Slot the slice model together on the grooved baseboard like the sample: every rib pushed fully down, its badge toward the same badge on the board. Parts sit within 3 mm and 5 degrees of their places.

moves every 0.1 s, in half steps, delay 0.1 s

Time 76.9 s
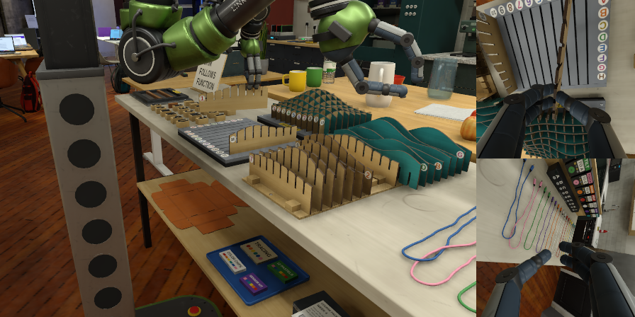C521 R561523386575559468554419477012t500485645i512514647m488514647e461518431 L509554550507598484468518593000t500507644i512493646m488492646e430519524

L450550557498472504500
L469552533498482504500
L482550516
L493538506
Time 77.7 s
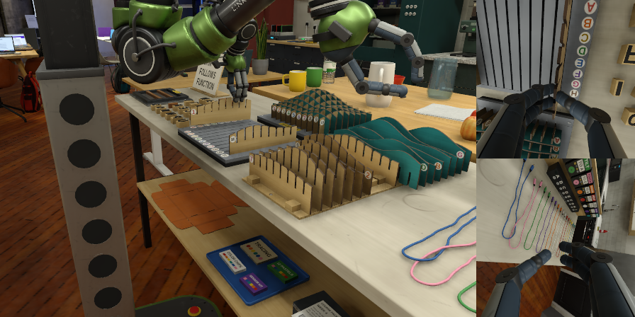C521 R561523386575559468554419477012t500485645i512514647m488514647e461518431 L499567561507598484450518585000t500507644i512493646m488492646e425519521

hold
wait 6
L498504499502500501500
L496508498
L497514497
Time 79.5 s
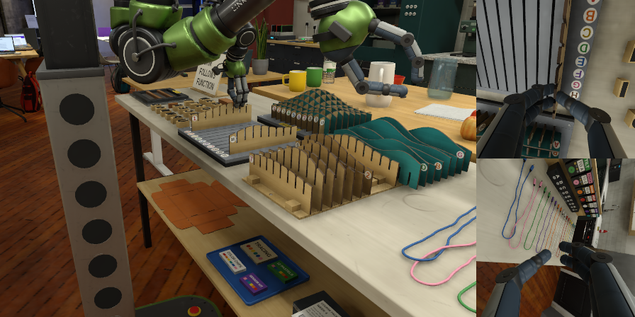C521 R561523386575559468554419477012t500485645i512514647m488514647e461518431 L499572562510599487450516585000t500507644i512493646m488493646e423519521

hold
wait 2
Lt500489495i500511495m500511495
Lt500501500i500501500m500501500
Lt500501500i500499500m500499500
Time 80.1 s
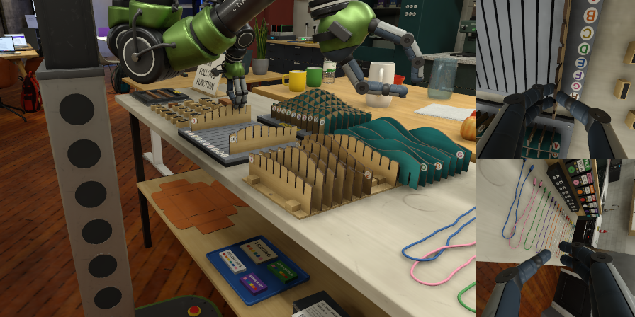C521 R561523386575559468554419477012t500485645i512514647m488514647e461518431 L499572561510599487450516585000t500508644i512493646m488492646e422518520

Lt500502500i500497500m500497500
Lt500502500i500497500m500497500
hold
hold
Lt500502500i500498500m500498500
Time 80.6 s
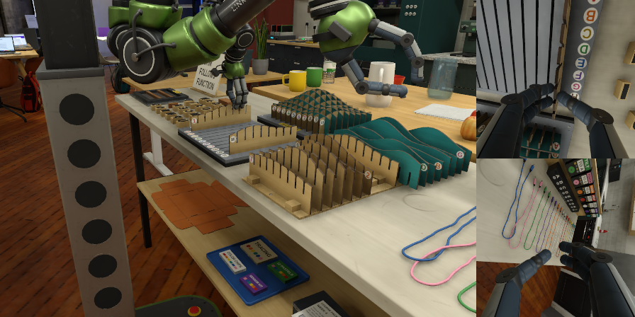C521 R561523386575559468554419477012t500485645i512514647m488514647e461518431 L499572561510599487450516585006t500512644i512489646m488489646e422518520

L498494499t500502501i500498500m500498500
L498482499t500503501i500498500
L502462494500502500500m500498500
L509440484500506500500i500499500
L524430458500520500500
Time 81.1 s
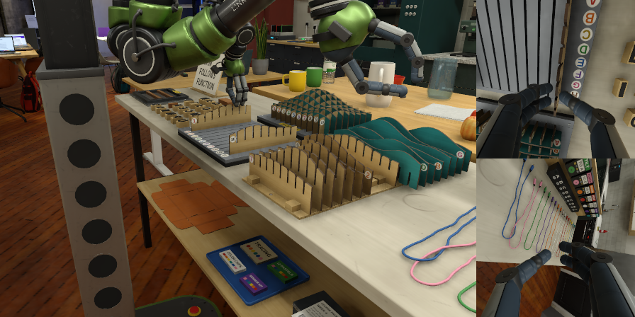C521 R561523386575559468554419477012t500485645i512514647m488514647e461518431 L499569561510599487451516585010t500514645i512487646m488487646e422518520

L545436423500536500500
L566450389499554502500
L577466367498564504500
L584478355498568504500
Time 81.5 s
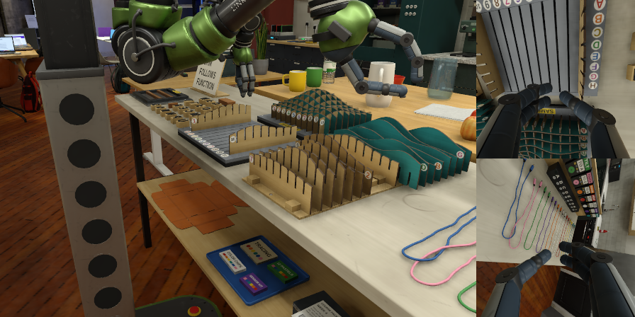C521 R561523386575559468554419477012t500485645i512514647m488514647e460518431 L506559548507599486469516594011t500514645i512487646m488486646e425519523

L584484351497570503500
L584484349497570503500
L584484349497570503500
L583484348497570501500
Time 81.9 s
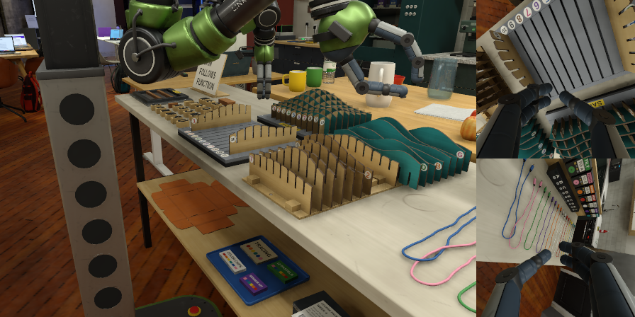C521 R562523386574559468554419477012t500485645i512514647m488514647e460518431 L520556524498599484507516598011t500514645i512486646m488486646e435519525

L583484348499570502500
L583484348499570502500
L583484346499568502500
L581486345499568502500
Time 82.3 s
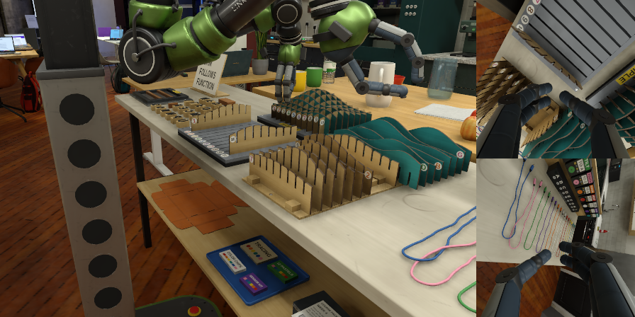C521 R562523386574559468554419477012t500485645i512514647m488514647e460518431 L534554500490599487544516588011t500514645i512486646m488486646e450518520

L581488347499568502500
L576500354499566502500
L571516365499560502500
L555534393500548500500
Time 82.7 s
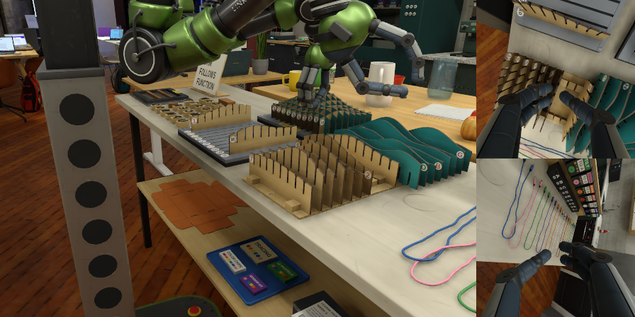C521 R562523386574559468554419477012t500485645i512514647m488514647e460518431 L547553475484598492574517566011t500515645i512486646m488486646e466512509

L535548430498532499500
L516550466498518499500
L505542489
L501528498
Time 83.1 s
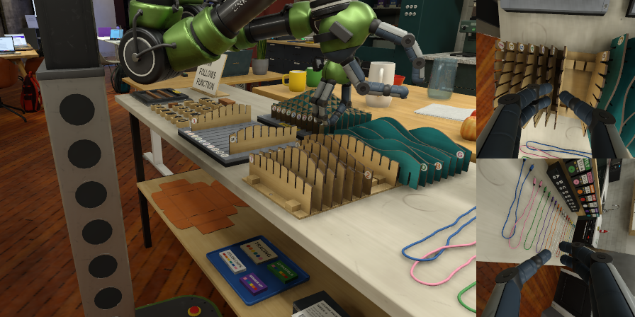C521 R562523386574559468554419477012t500485645i512514647m488514647e460518431 L553561463482598495584518551011t500515645i512486646m488486646e474507501

hold
hold
L497500501
hold
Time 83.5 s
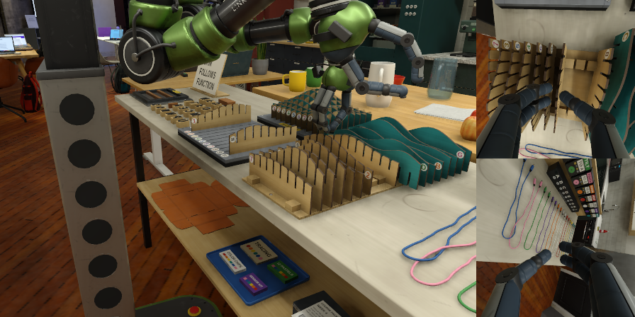C521 R561523386575559468554419477012t500485645i512514647m488514647e460518431 L554563463482598495585518550011t500515645i512486646m488486646e474507501

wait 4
L497498503
hold
hold
hold
L497510503
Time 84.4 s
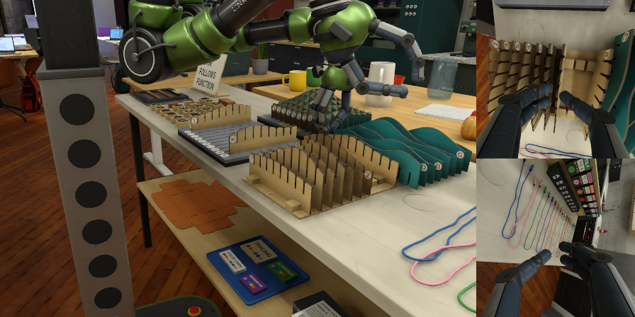C521 R562523386574559468554419477012t500485645i512514647m488514647e460518431 L553563463483598495585518550011t500515645i512486646m488486646e474507502

L497520503
L495526502
L497526501
L497520501
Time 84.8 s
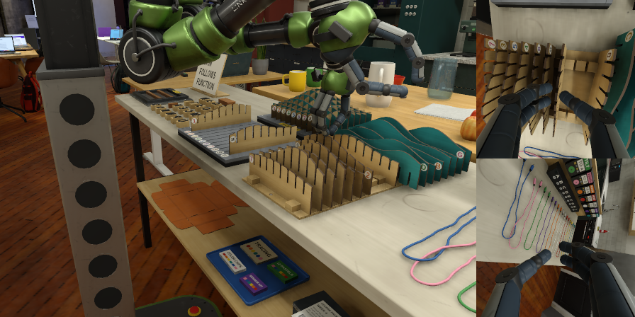C521 R562523386574559468554419477012t500485645i512514647m488514647e460518431 L553566463483598495585518550011t500515645i512486646m488486646e474507502

L497514501
hold
L497502501
L497500501501500498500
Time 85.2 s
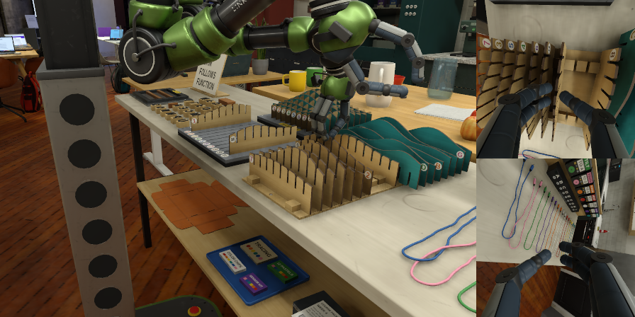C521 R562523386574559468554419477012t500485645i512514647m488514647e460518431 L553568463483598495585518550011t500514645i512486646m488486646e474507502

Lt500497500i500503500m500503500
Lt500496500i500504500m500504500
Lt500496500i500504500
Lt500496500i500504500m500504500
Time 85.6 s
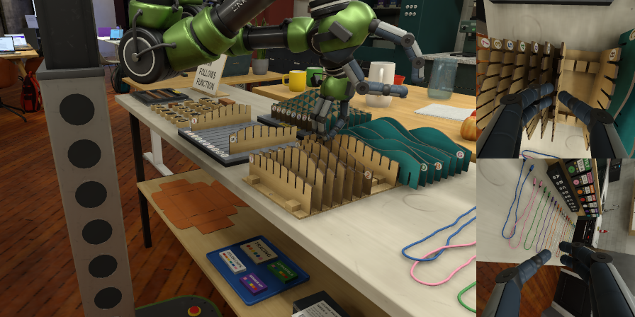C521 R562523386575559468554419477012t500485645i512514647m488514647e460518431 L553568463483598495585517550006t500512645i512489646m488488646e474508502

Lt500496500i500504500m500504500
Lt500496500i500505500
Lt500499500i500501500m500499500
Lt500490495i500508496m500507497
Lt500480489i500516492m500515493
Lt500474483i500521488m500521489
hold
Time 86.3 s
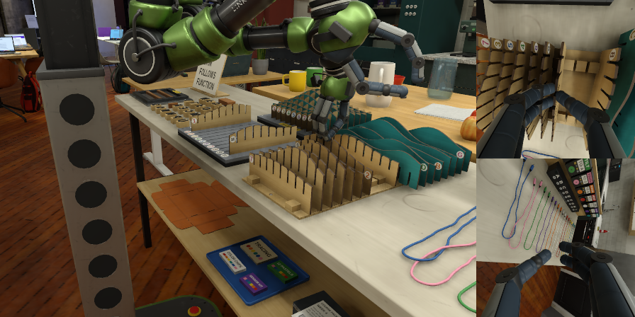C521 R562523386574559468554419477012t500485645i512514647m488514647e460518431 L553568463483598495585517551000t500507645i512492646m488492646e474508502

L497492501t500476485i500521489
L497484501m500520490
L497472501
L497464501
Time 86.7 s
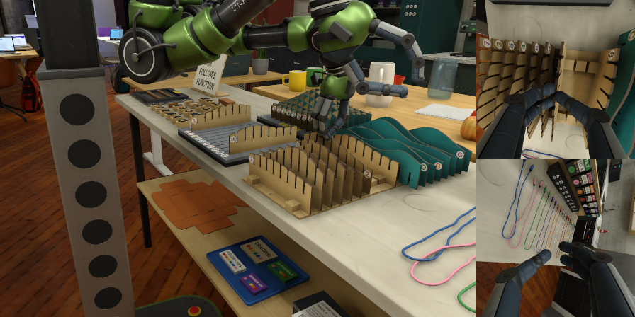C521 R562523386575559468554419477012t500485645i512514647m488514647e460518431 L553567463483598495585517551000t500507644i512492646m488492646e474508502

L497460501
L496460500
L497468501
L497476501
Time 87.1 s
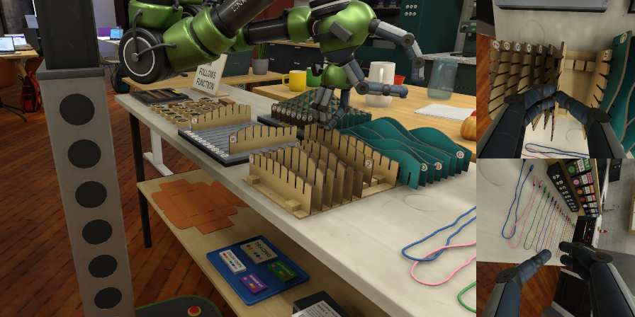C521 R562523386575559468554419477012t500485645i512514647m488514647e460518431 L553561463483598495585517551000t500507644i512492646m488492646e474508502

hold
hold
hold
hold
L497484501
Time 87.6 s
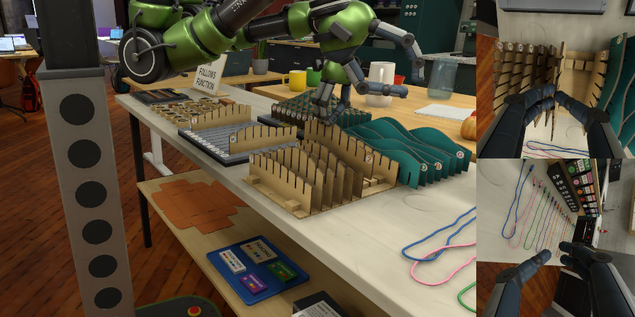C521 R562523386574559468554419477012t500485645i512514647m488514647e460518431 L553559463483598495585517550000t500507644i512492646m488492646e474507502

L497466501
L494432504498496499500
L491408511498488499500t500477487m500521489
L477400534500464500500
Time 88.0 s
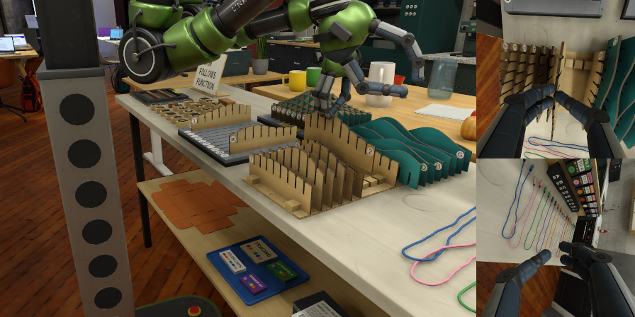C521 R562523386574559468554419477012t500485645i512514647m488514647e460518431 L553553464483598495584517551000t500507644i512492646m488492646e474507501

L465412557500438500500
L464436572497418497500
L477454577494410489500
L504460575490410476500
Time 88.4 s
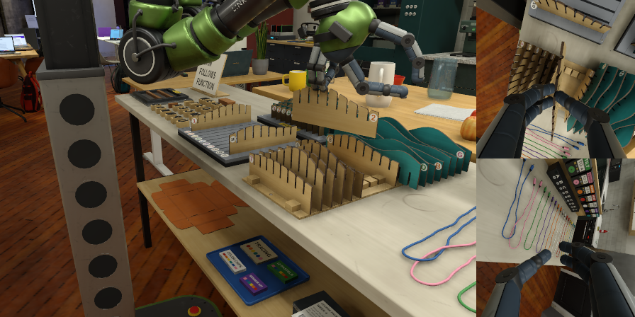C521 R562523386575559468554419477012t500485645i512514647m488514647e460518431 L549539472488599488563517576000t500507644i512492646m488492646e473508504

L531458571488414467500
L554450568483418458500
L566444566480422455500
L570436566476424453500
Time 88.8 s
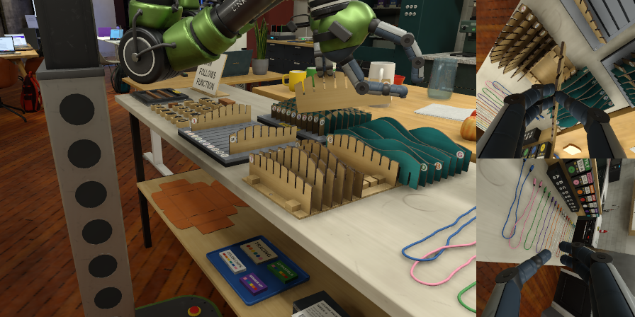C521 R562523386575559468554419477012t500485645i512514647m488514647e460518431 L555532483514597480523516596000t500507644i512492646m488492646e471510508

L569434563472424452500
L562434558465426453500
L555436551460426455500
L546442541451428460500
